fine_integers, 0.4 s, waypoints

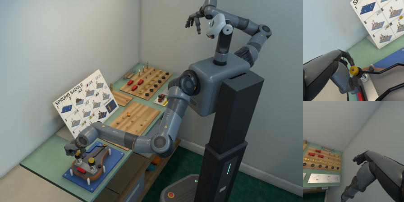R 550 -254 501, 0 0 -100, 100 0 0, 96, tips 17 -13 122, 29 106 123, 6 107 125, -18 107 121. L 247 707 133, 0 -2 -100, -83 -56 2, 19, tips 17 -21 108, 26 -71 109, 6 -43 75, -13 -40 66. Base. Camera -788 953 1287, 65 -44 -62, -54 -84 3
54999,-25358,50099,-22225,-22199,4,9600,1683,-1271,12193,2906,10596,12349,560,10700,12461,-1797,10679,12108,24709,70684,13299,27551,-14671,82,1948,1741,-2143,10756,2620,-7141,10931,560,-4342,7497,-1313,-4047,6625,0,0,0

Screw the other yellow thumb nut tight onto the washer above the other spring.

55054,-25352,50049,-22224,-22197,-3,9600,1682,-1266,12195,2905,10593,12351,560,10697,12462,-1797,10676,12109,24678,70464,13296,31213,-2847,139,940,1742,-2903,10756,2568,-6425,10931,560,-4349,7434,-1324,-4055,6617,0,10,-1
